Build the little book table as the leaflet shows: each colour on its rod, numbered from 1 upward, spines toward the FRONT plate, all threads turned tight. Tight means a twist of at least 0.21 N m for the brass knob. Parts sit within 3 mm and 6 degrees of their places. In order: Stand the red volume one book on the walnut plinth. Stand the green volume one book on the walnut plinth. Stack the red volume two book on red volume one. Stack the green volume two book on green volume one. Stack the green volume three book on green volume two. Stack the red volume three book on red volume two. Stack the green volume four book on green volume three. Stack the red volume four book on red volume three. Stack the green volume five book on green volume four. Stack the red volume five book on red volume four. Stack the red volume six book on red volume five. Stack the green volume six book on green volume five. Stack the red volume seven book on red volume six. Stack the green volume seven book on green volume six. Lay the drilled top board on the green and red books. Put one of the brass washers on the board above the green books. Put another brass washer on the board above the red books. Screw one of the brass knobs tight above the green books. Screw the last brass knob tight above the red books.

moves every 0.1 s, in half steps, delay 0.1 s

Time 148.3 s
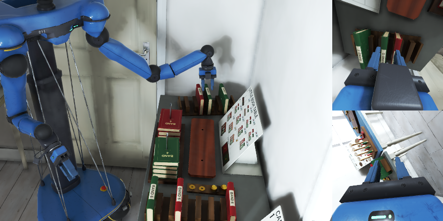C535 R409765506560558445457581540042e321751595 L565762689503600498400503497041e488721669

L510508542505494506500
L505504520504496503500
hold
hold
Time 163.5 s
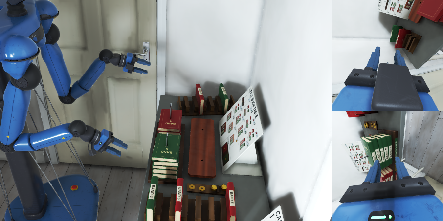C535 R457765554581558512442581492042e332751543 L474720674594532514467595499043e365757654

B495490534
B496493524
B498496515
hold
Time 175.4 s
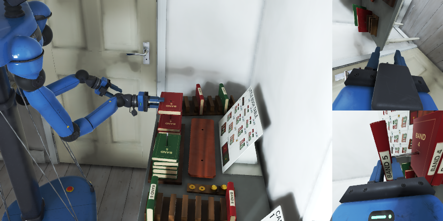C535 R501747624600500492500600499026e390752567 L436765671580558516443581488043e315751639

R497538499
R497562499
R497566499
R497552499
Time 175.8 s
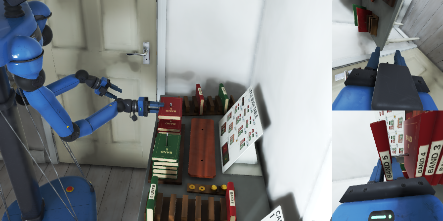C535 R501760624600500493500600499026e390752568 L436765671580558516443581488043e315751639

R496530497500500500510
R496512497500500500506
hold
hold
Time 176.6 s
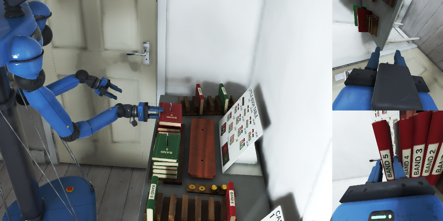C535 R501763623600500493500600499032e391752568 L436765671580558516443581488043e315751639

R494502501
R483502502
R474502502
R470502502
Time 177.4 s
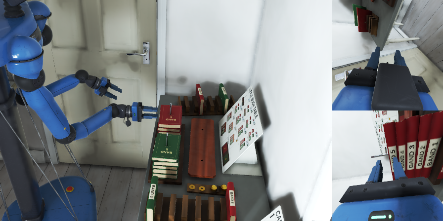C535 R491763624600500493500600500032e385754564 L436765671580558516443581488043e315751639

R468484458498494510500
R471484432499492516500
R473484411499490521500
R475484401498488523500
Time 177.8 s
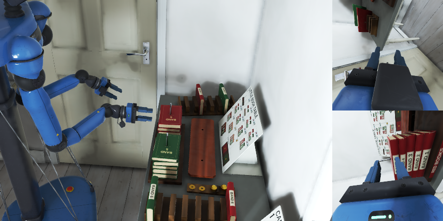C535 R484760610599512499488599498042e375758549 L436765671580558516443581488043e315751639

R477484400498488523500
R478484402498488523500
R476486402498488523500
R475486401496490524500
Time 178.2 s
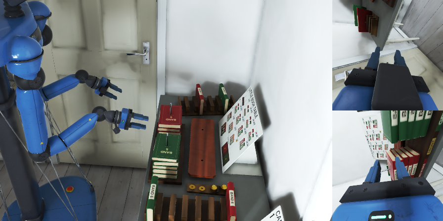C535 R479756587595530508470595495042e361757536 L436765671580558516443581488043e315751639

R475486401496490522500
R475486405497488521500
R478486415499490521500
R484490436499492516500
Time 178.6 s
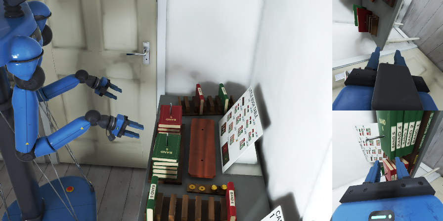C535 R473753566588546515455589490042e350756538 L436765671580558516443581488043e315751639

R489494461498494510500
R496496482
hold
hold
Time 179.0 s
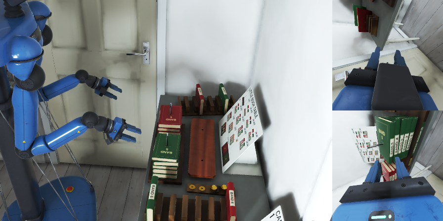C535 R472752561585550517452587489042e349756541 L436765671580558516443581488043e315751639

hold
hold
R502502499
R504504498
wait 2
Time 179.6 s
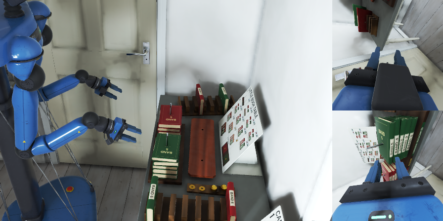C535 R472753561585550517452587489042e350756541 L436765671580558516443581488043e315751639

hold
B501498504
B505490516
R500500500 B511480531
R504502496501500502500 B516470545
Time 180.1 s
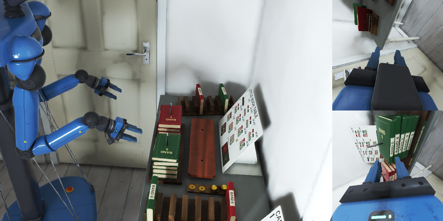C535 R474752564585549520452587487042e355756537 L434765672579558519444582486043e315751634

B520463556
B523458564
B524457567
B524458566
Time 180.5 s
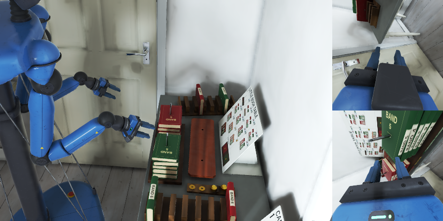C535 R494752575578550537455587478042e380756527 L432765673574558535448581475043e322751614

B522462561
R499500503 B518468552
B513475539
B507485523
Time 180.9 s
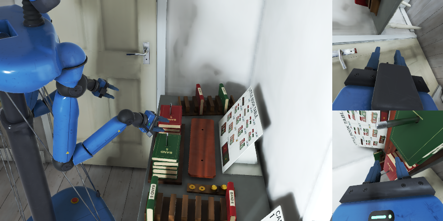C535 R505753587572550548459586471042e401756521 L430765674567558545452581468043e330751598

hold
hold
hold
hold
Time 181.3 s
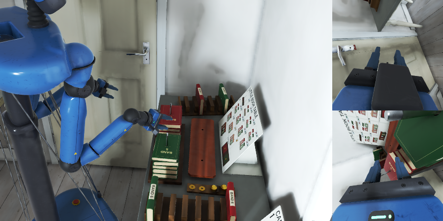C535 R506752589571550550460587470042e403756521 L428765675566558547453581466043e330751597

hold
hold
hold
hold
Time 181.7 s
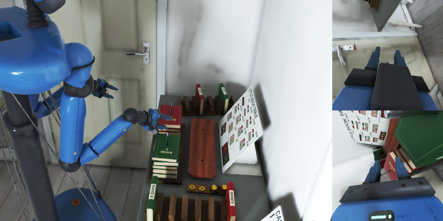C535 R507753589571550550460587470042e403756521 L429765674566558547453581466043e331751597

R510492493497504504500
R528486479495506507500
R551478463489512514500
R569472450485516519500
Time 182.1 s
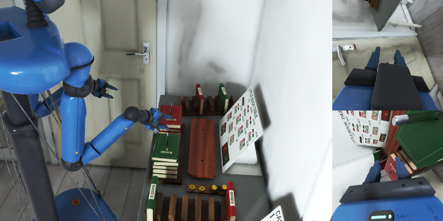C535 R510751586570554546455584469042e410757527 L429765675566558547453581466043e331751597

R577470439484518521500
R580474431485520523500
R580478427487520522500
R578482423487520522500
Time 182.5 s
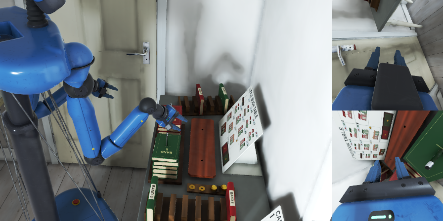C535 R530744570564571528436570468042e436756537 L429765675566558547453581466043e331751597

R573488419487518524500
R571492418489518523500
R567498415491518522500
R564502412492518524500
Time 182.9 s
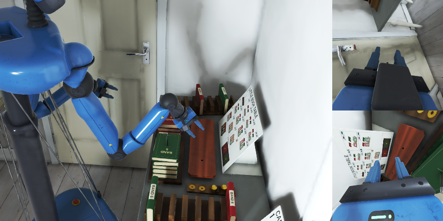C535 R544742554555582515422557472042e458750537 L429765675566558547453581466043e331751597

R560506410492518524500
R557510409494518523500
R553516409496518522500
R547522407496518524500
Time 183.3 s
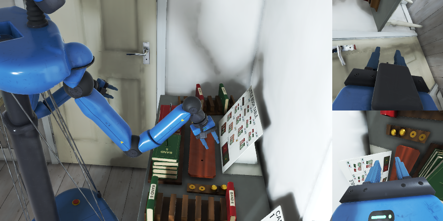C535 R557744533539592505410539481042e474740530 L429765675566558547453581466043e331751597

R542526405496516524500
R538530405498516523500
R533536405498518523500
R528540408500518522500
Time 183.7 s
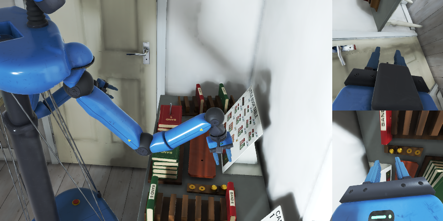C535 R566751512521598500402521493042e485730522 L429765675566558547453581466043e331751597

R523546412503516523500
R518546420502516521500
R510536439501512515500
R506524463500508509500
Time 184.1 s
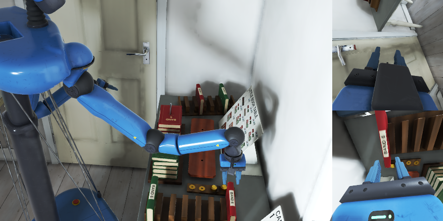C535 R570760493503600500400503505042e494717512 L429765674566558547453581466043e331751597

R503512483
hold
hold
hold
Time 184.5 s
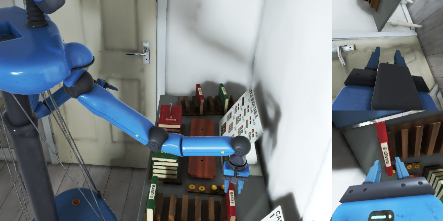C535 R571763490500600500400500508042e495715511 L429765675566558547453581466043e331751597

R503516496
R504534494
R504550494
R502556495498502501500
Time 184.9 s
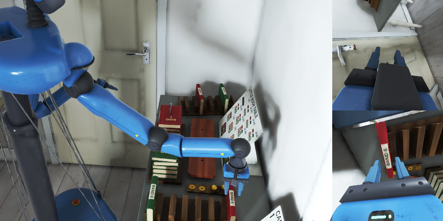C535 R571768489500600500400500508042e495715511 L429765675566558547453581466043e331751597

R501548497
R500532500500500500500
R500516500
R500506500
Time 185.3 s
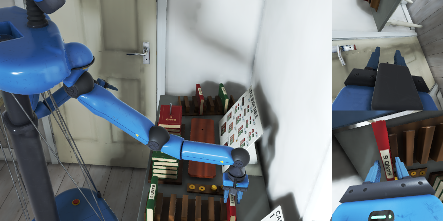C535 R572778489500600500400500508042e495714511 L429765675566558547453581466043e331751597

hold
R500500500500500500460
R500498500500500500460
R500498500500500500460
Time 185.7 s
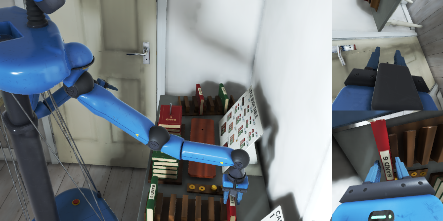C535 R572778489500600500400500508042e495714511 L429765675566558547453581466043e331751597

hold
hold
R500498500500500500474
hold
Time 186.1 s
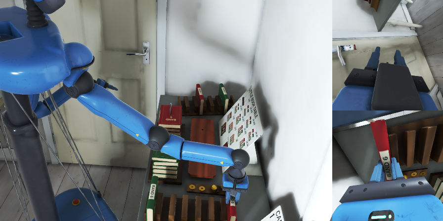C535 R572778489500600500400500508024e495714511 L429765675566558547453581466043e331751597

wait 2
R500490500
R500480500
R500460500
R497438499500500496500
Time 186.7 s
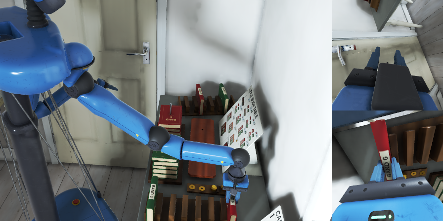C535 R572774489499600500400500508024e495714511 L429765674566558547453581466043e331751597

R494418501499500489500
R490410503498500483500
R487410504498500474500
R479418511498500470500
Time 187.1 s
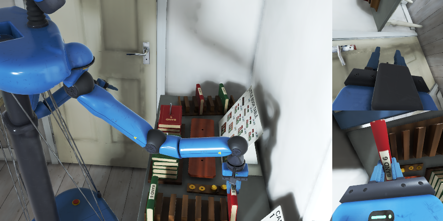C535 R570758489510600499401510508024e490722512 L429765675566558547453581466043e331751597

R471438532498500470500
R465456555499500471500
R459472574497500472500
R457482589498500474500
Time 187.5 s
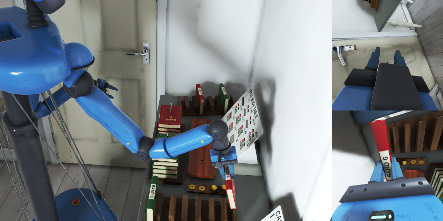C535 R562745500535594497407535508024e478736518 L429765674566558547453581466043e331751597

R455488594498500474500
R453488595498498474500
R453490595498498474500
R455490594498500474500
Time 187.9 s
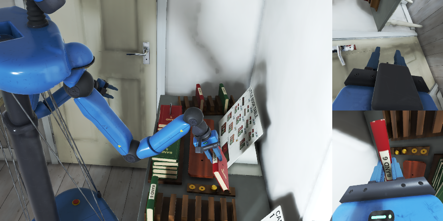C535 R554743518551586495414551507024e463747529 L429765675566558547453581466043e331751597

R455490594500500473500
R455490594500498473500
R453492595498498474500
R453492593498500474500
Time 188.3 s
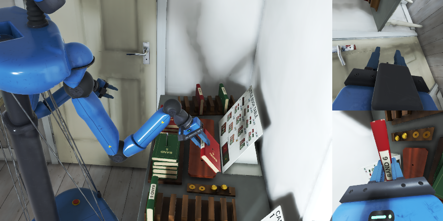C535 R544741539567574494426567506024e446754536 L429765675566558547453581466043e331751597

R454492592498498474500
R454494592498498474500
R454496592500498473500
R453496593499498471500
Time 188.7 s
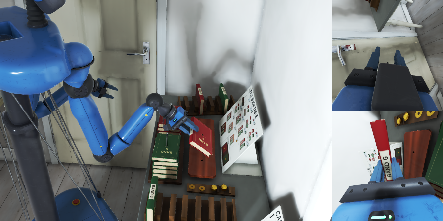C535 R532740563582557493443582504024e430757537 L429765675566558547453581466043e331751597

R453496593498498474500
R453498593498498474500
R453500593498500474500
R452500591498500474500
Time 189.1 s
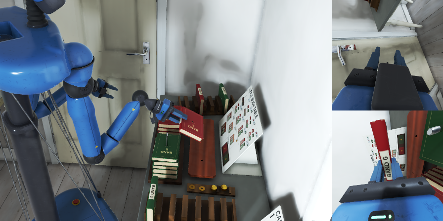C535 R522739583592539492461592503024e423758536 L429765675566558547453581466043e331751597

R453500593498498474500
R453502593498498474500
R452502591498498474500
R453502590498498474500
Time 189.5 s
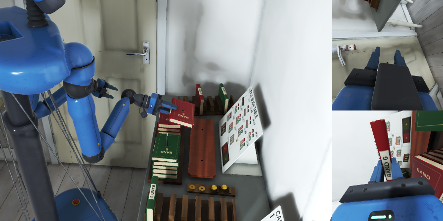C535 R512740602597522492478598501024e424758540 L429765675566558547453581466043e331751597

R456504587498500474500
R458504581497500477500
R468502561498498483500
R480500537499498489500
